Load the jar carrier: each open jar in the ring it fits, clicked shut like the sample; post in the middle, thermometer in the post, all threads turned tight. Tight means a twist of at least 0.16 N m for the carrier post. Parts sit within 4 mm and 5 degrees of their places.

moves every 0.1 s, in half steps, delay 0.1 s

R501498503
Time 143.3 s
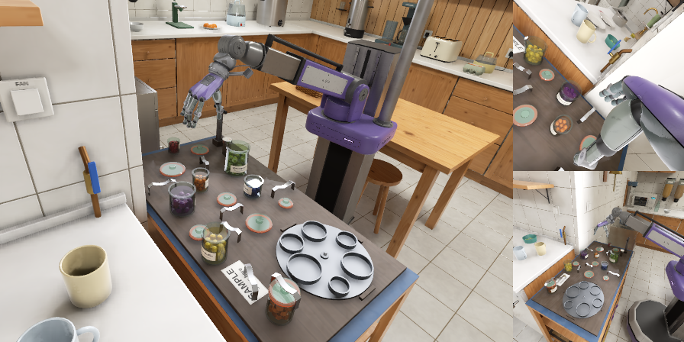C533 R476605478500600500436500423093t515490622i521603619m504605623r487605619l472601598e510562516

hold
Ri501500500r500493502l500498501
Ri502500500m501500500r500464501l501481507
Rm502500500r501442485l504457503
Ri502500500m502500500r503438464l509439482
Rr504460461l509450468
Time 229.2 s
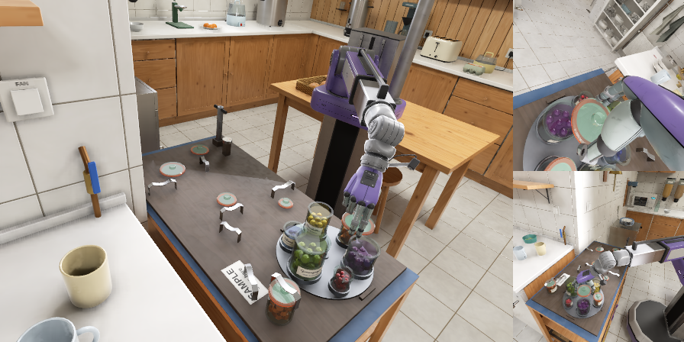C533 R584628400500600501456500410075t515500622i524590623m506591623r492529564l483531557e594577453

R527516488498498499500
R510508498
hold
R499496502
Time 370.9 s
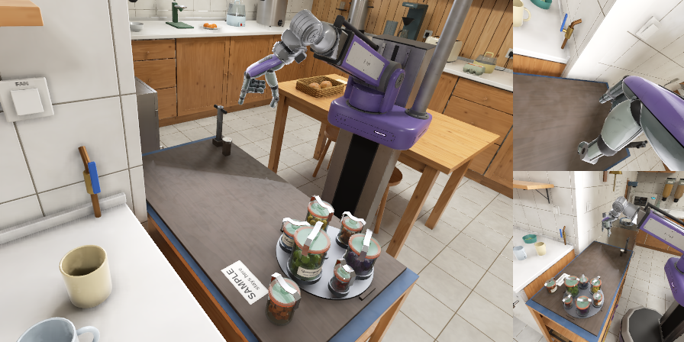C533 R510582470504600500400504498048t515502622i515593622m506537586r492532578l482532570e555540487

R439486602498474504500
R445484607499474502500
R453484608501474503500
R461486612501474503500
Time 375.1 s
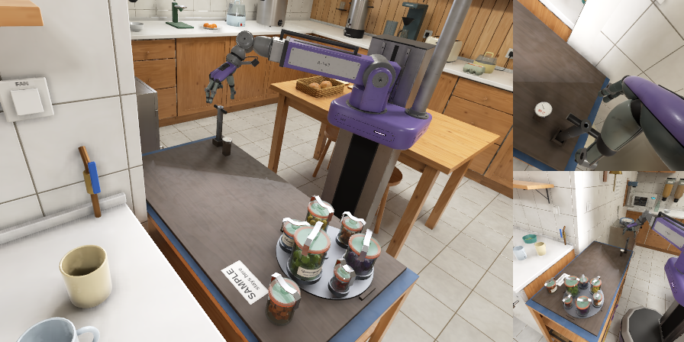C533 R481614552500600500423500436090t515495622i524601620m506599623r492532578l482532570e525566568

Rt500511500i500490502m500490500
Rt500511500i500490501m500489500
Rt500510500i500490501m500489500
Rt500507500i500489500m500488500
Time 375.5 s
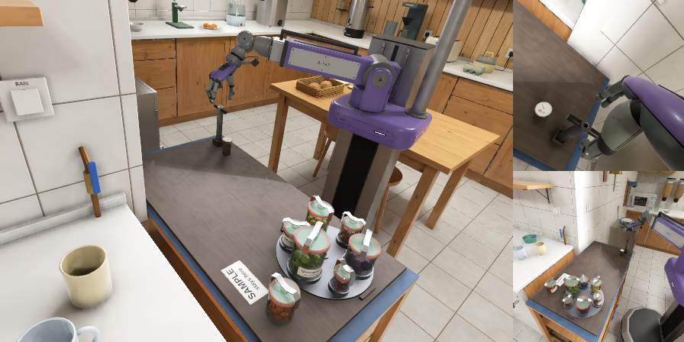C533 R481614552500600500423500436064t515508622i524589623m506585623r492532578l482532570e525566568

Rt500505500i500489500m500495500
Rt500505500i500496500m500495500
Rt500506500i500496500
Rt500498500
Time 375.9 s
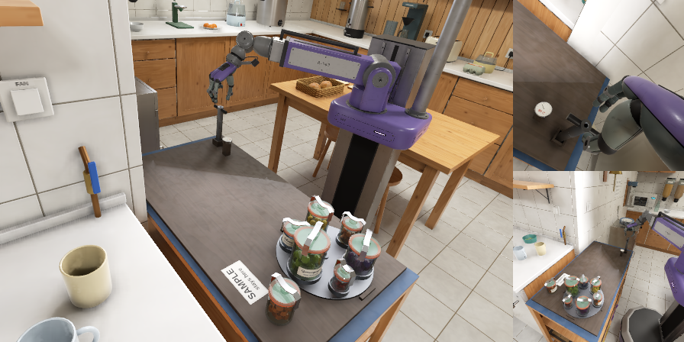C533 R481614552500600500423500436045t515516622i524576623m506576623r492532578l482532570e525566568

Rt501507498i499492499m500493498r500499497l501500498
Rt500498500i500498500m499500500r500499500l500500501
Rt500502500m500501500l500500501
Rm500502501
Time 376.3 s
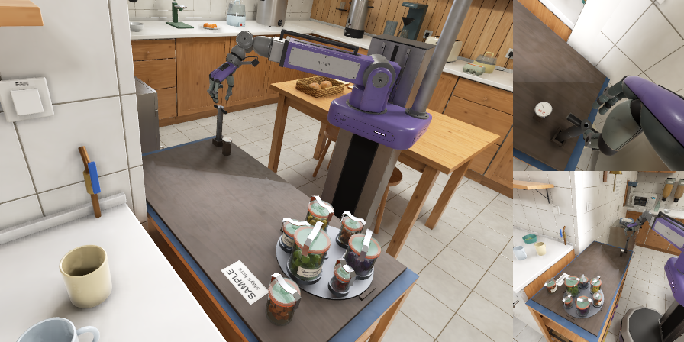C533 R481614552500600500423500436035t515520621i523571622m506570622r492531577l482532569e525566568

R500506500500498500500t501512498i500495500m500495499r500500497l501500499
R501520503t500501500i500501500m500501500r500500499l501500500
R500534504500498500500t500500501i500501500
R501542503t499496501
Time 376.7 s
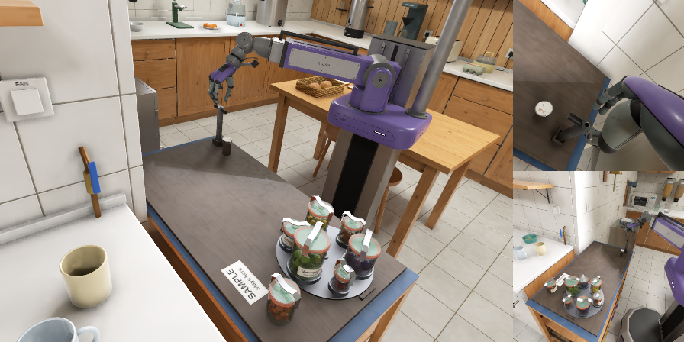C533 R481616552500600500423500436030t516525621i524570623m506570622r492531577l482532570e524568569

R502540501
R502532501
R500518500
R500508500
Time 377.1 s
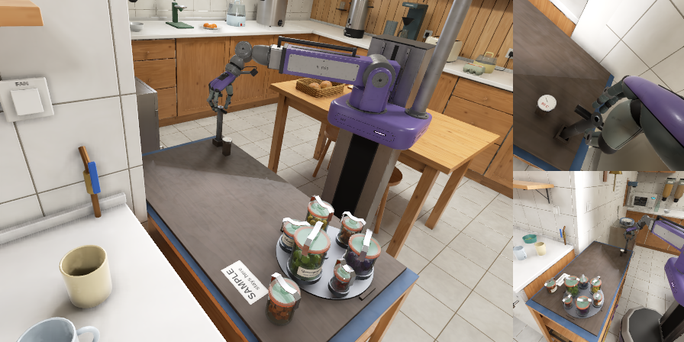C533 R481624553500600500424500435037t515521622i524573623m506574623r492531578l482532570e524574569

hold
hold
Rt500502500i500498500m500499500
Rt500506500i500495500m500496500
hold
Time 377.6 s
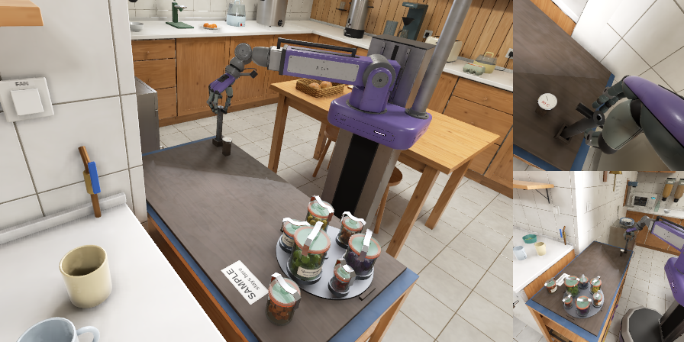C533 R481626553500600500424500435035t515522622i524572623m506573623r492531578l482532570e524575569

Rt500505500i500495500m500496500
Rt500504500i500495500m500496500
Rt500504500i500495500m500496500
Rt500504500i500495500m500496500
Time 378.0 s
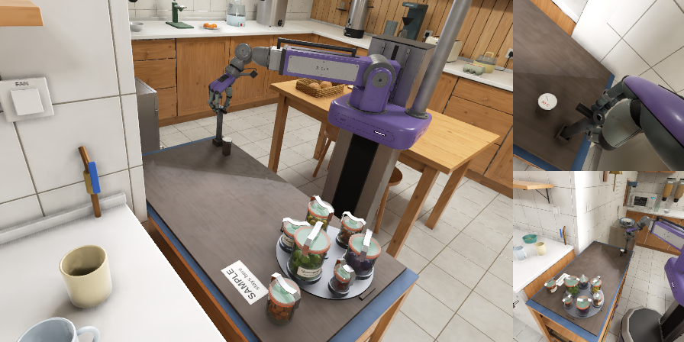C533 R481626553500600500424500435023t515528622i524566623m506568623r492531578l482532570e524575569

Rt500504500i500495499m500496500
Rt500499500i500497499m500496500
Ri499500500m500496500
Rt500502499i500502500m500501500
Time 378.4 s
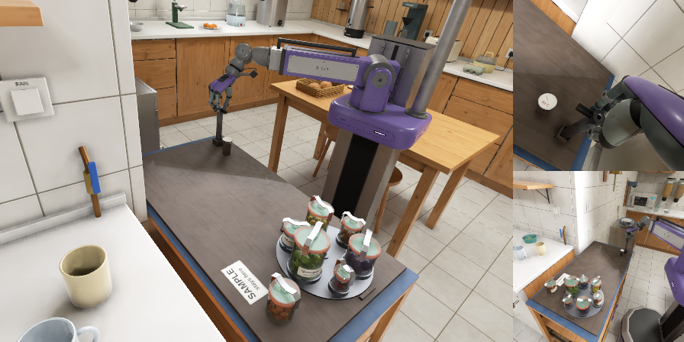C533 R481626553500600500424500435019t515529622i524562623m506563623r492531578l482532570e524575569

Rt501514495i499496499m500497498r500500498l500500499
Rt503523492i499491498m500492497r500499496l501499497
Rt502519494m500491497l502499496
Rt502519493i499490497m499489495r500499496l502500496
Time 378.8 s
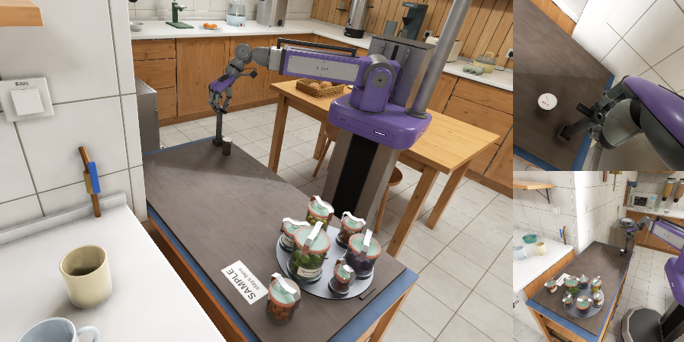C533 R481626553500600500424500435016t515533621i524563623m506564623r492531576l482531568e524575569

Rt502519493i498489497m499488495r500499496l502500496
Rt502520492r500499496l501499496
Rr500499496l501499496
R501496498t503521491r500499496l501499496
R501480498i499489497m500488495r500499496
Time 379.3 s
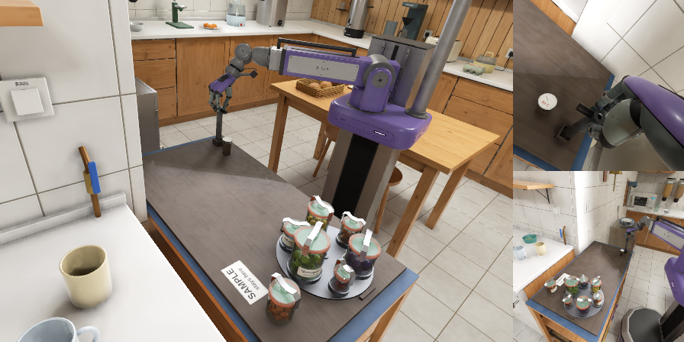C533 R481626553500600500424500435015t515533621i523562623m506563622r492529571l484530562e524575569

R500460500t503522491r500499496l500500498
R502434501t503523490i498487496m499487494r500499496
R502410501t503525489m499486494r500500496l500501499
R503394499t503527488i497486496m499485493l500501499
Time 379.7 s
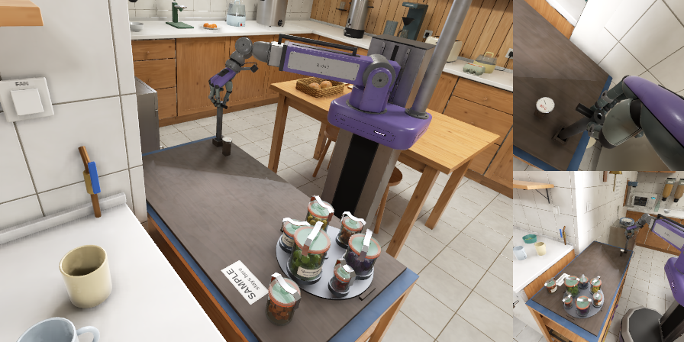C533 R481618553500600500424500435015t515533621i524562623m507563623r492528567l483530559e524569569

R501386498500498500500l500501499
R504384491r499500497
R509388480500496500500
R519400458500492500500
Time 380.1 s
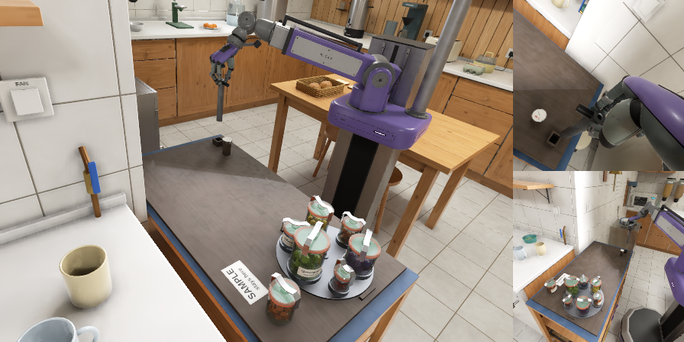C533 R481595552500600500424500435015t515533622i523562623m506563622r492528565l483531557e524550569

R529416436500486500500
R538440416500482500500
R544460403498480499500
R547482396498478499500
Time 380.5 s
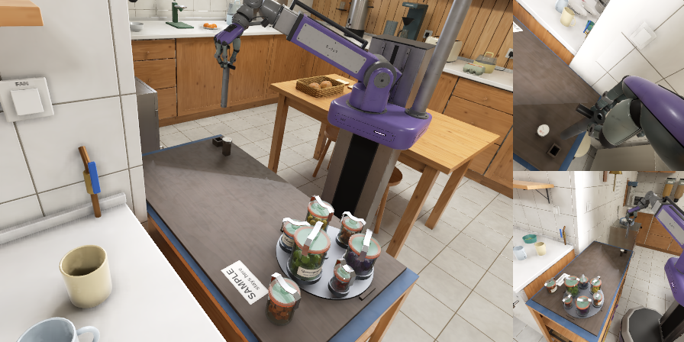C533 R487578540499600501430500429015t515533622i523562623m506563622r492528564l483531557e527536560

R548496394498478499500
R548502394498478499500
R548504394498478499500
R548506392498478499500
